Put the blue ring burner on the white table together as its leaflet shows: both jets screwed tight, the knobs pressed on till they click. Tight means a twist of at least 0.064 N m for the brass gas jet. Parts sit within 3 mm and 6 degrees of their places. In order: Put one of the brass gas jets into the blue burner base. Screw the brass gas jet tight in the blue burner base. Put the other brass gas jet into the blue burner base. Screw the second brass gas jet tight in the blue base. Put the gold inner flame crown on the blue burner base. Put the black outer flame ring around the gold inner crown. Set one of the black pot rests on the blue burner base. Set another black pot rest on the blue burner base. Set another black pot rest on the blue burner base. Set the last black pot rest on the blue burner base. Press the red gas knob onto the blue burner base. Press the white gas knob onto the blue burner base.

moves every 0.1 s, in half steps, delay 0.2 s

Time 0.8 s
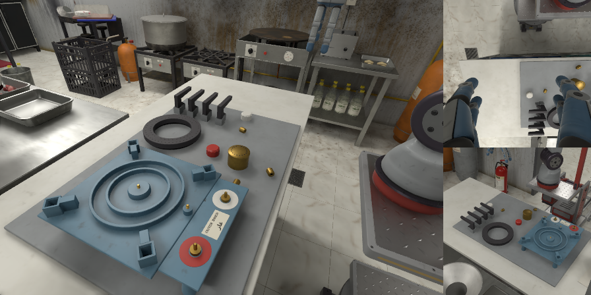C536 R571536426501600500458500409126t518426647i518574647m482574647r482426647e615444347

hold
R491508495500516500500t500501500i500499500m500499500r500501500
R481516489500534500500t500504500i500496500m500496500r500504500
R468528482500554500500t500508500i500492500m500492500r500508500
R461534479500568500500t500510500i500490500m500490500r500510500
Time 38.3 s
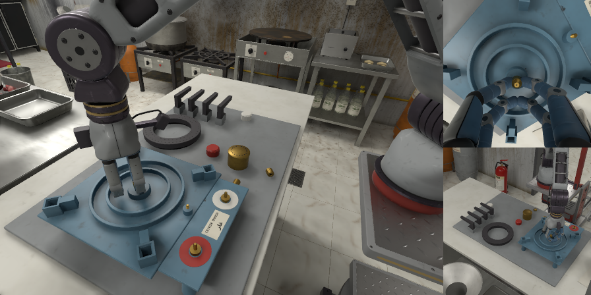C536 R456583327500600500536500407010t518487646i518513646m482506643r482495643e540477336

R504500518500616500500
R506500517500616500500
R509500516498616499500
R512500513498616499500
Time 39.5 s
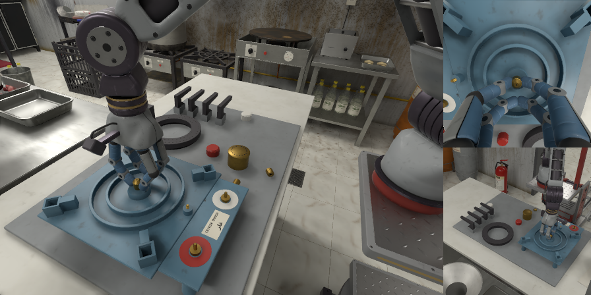C536 R463584333500600500413500549010t518486646i518513646m482506643r482495643e544473339

R509500488500586500500
R505500491500568500500
R504500491498562499500
R502500490501562498500
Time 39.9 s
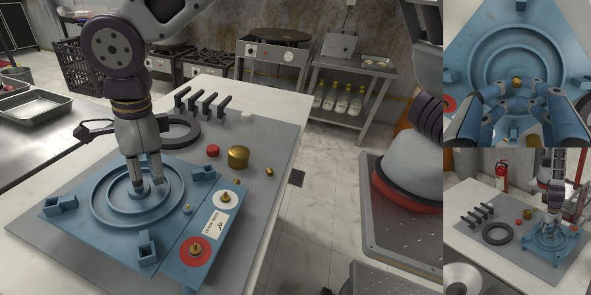C536 R465584330500600500463500593010t518486646i518513646m482506643r482495643e545471338

R502500490500562500500
R499500491500560500500
R499500491498562499500
R499500491499562497500
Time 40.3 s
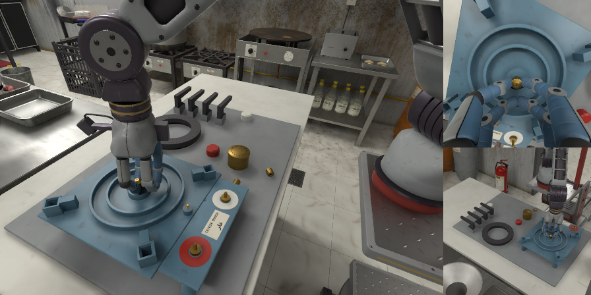C536 R465584329500600500505500600010t518486646i518513646m482506643r482495643e545471337

R499500491500562500500
R498500493500548500500
R498500495500526500500
R501500498
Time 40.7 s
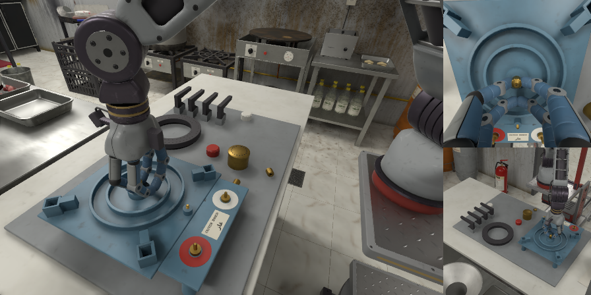C536 R465584327500600500546500589010t517486646i518513646m482506643r482495643e545472336

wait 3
Rt501508497i499488495m500493497r500507497
R501498498t500499500i500499500m500499500r500501500
R501496498i500501500m500501500r500499500
R501496498
Rt500500499i500500499m500501499r500499499
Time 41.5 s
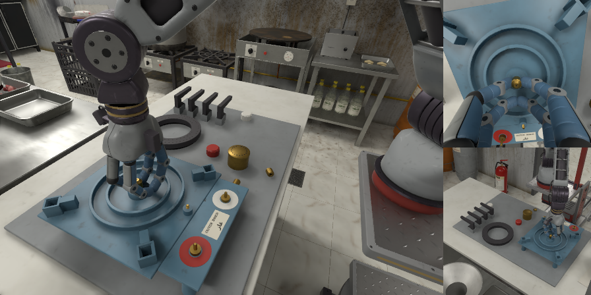C536 R464583327500600500552500586012t517485647i518513646m482506644r482494644e545472336

R500498500t500499500i500500499
Rt500495499i500504499m500505500r500495500
Rt501495500i500506500m500509502r500491502
Rm500510503r500489503
R500498500t501499501i500503501m500508503
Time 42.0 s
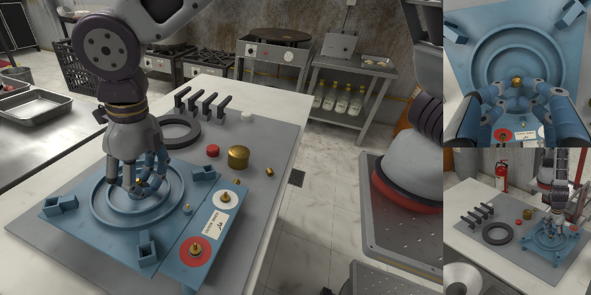C536 R464583326500600500552500586017t517483646i518516646m482509643r482492643e545472336

R502480501r500494502
R504458501500502500500m500503501
R519450507500506500500
R539458515500514500500
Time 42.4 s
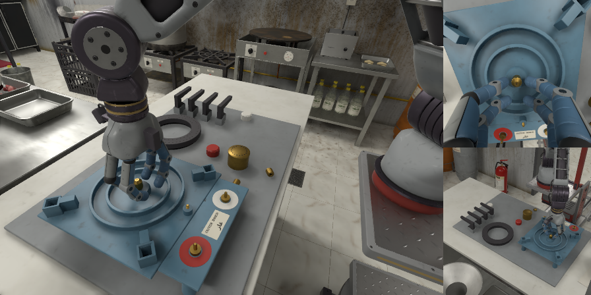C536 R464582326500600500551500586025t518479647i518521647m482519646r482482646e546471336

R572480525500524500500
R594502533500532500500
R609516539501538498500
R613518540501540498500
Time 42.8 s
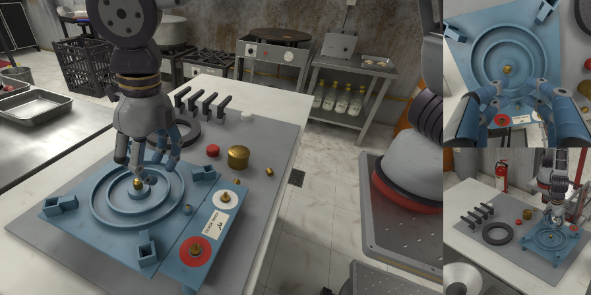C536 R472574329500600500559500581025t518480647i518521647m482520647r482480647e554464338

R615518541501540498500
R614518543500538500500
R612520542500538500500
R612518542501540498500
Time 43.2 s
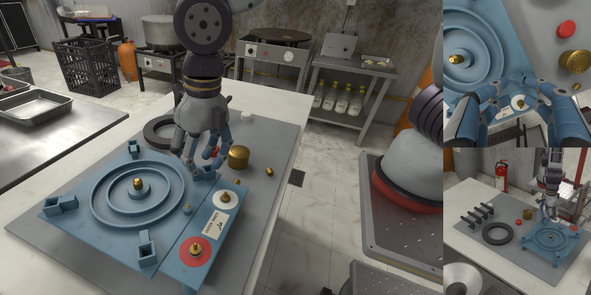C536 R495577338500600500579500562025t518480647i518521647m482520647r482480647e569455342

R612518542499540497500
R612518542501538498500
R599528539501534498500
R578540531501528498500
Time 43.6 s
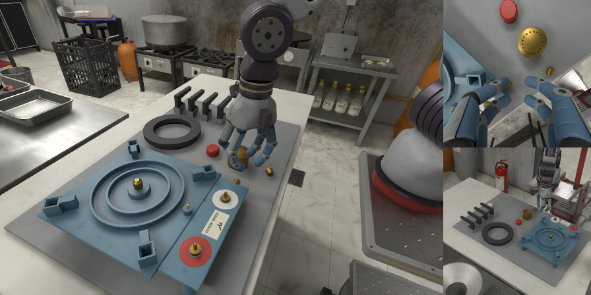C536 R518581347499600500593501538025t518480647i518521647m482520647r482480647e583449346

R548546520501518498500
R522542508
R506528502
R500512500
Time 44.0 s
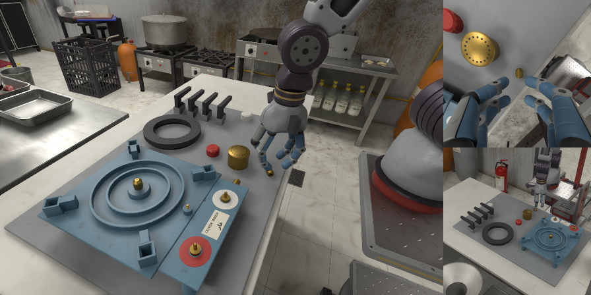C536 R534588353500600500598500518025t518480647i518521647m482520647r482480647e588448348

hold
hold
hold
R499518497
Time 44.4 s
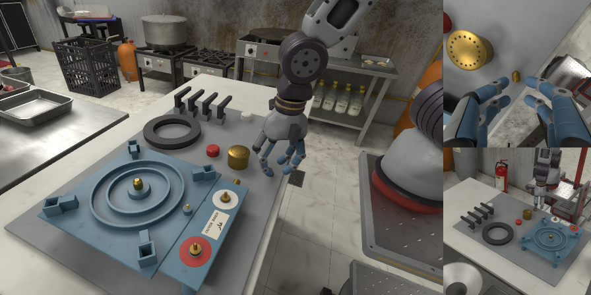C536 R535592353500600500598500518025t518480647i518521647m482520647r482480647e585449348

R499534497t500502500i500498500m500498500r500502500
R499542497t500506500i500495500m500495500r500505500
R500532500i500495500
R500520500t500506500i500494500m500495500r500505500
Rt500506500i500494500m500495500r500505500
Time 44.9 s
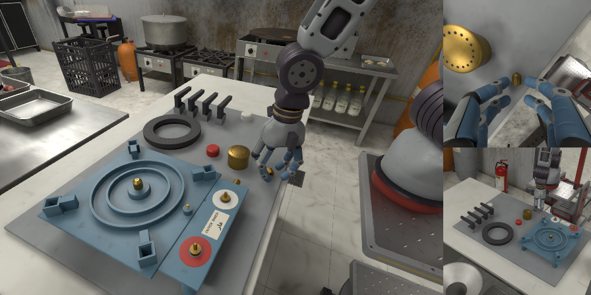C536 R534597353500600500598500518022t518482647i518519647m482519647r482481647e579451349

Rt500501500i500494500m500495500r500505500
Ri500500499m500495500r500505500
Ri500500499m500495500r500505500
R500502500m500495500r500505500
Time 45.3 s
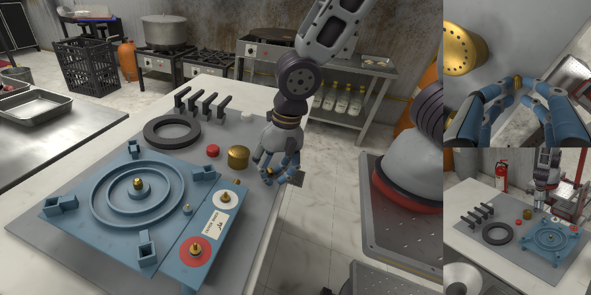C536 R534599353500600500598500518013t518486648i518515648m482513647r482487647e576452349

Rm500494500r500505500
Rt500504499i500496499m500497499r500503499
Rt500507497i500491497m500493496r500507496
Rt500510496i500486495m500489494r500511494
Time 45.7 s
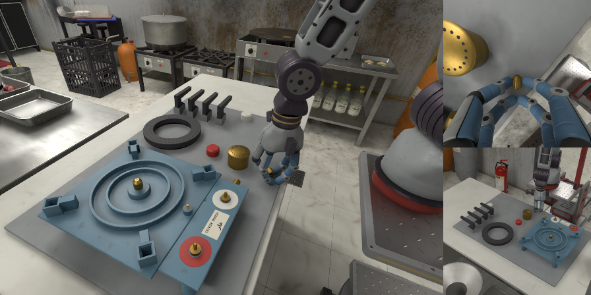C536 R535599353500600500598500518015t518485647i518516647m482507647r482493647e576452349

Rt500510496i500486494m500489494r500512494
Ri500485494m500489494
hold
R499486502i500486495m500489495
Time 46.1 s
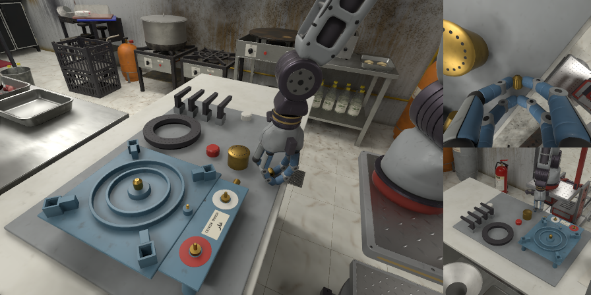C536 R535599353500600500598500518011t518487646i518515646m482506646r482494646e576452349

R499462504
R495448524
R490454556
R483472592500500500500
